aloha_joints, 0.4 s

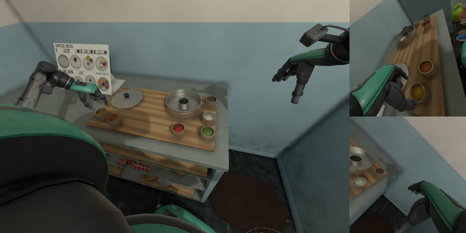R joints 101 39 -84 93 -104 67 -148, 580 -80 256, 0 0 -100, 91 42 0, 96, tips 15 -12 123, 21 106 124, 4 106 125, -13 107 122, -28 104 102. L joints -9 60 46 68 89 -95 -76, 322 640 97, 0 0 -100, -77 64 0, 40, tips 15 -9 124, 15 -84 125, 6 -43 74, -10 -40 66, -21 -39 59. Torso joints 271. Base. Camera 113 43 504, 57 37 -73, 50 -86 -5
[-0.165, 1.044, 0.798, 1.193, 1.547, -1.652, -1.327, 0.41, 0.015, -0.009, 0.124, 0.015, -0.084, 0.125, 0.006, -0.043, 0.074, -0.010, -0.040, 0.066, -0.021, -0.039, 0.059, 1.756, 0.688, -1.459, 1.629, -1.819, 1.176, -2.579, 1.00, 0.015, -0.012, 0.123, 0.021, 0.106, 0.124, 0.004, 0.106, 0.125, -0.013, 0.107, 0.122, -0.028, 0.104, 0.102, 0.271, 0.000, 0.000, 0.000]

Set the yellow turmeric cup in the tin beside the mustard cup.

[-0.158, 1.048, 0.783, 1.167, 1.547, -1.654, -1.359, 0.41, 0.015, -0.009, 0.124, 0.015, -0.084, 0.125, 0.006, -0.043, 0.075, -0.010, -0.041, 0.065, -0.022, -0.039, 0.059, 1.756, 0.687, -1.459, 1.629, -1.819, 1.177, -2.579, 1.00, 0.015, -0.012, 0.123, 0.021, 0.106, 0.124, 0.004, 0.106, 0.125, -0.013, 0.107, 0.122, -0.028, 0.104, 0.102, 0.271, 0.000, 0.000, 0.000]
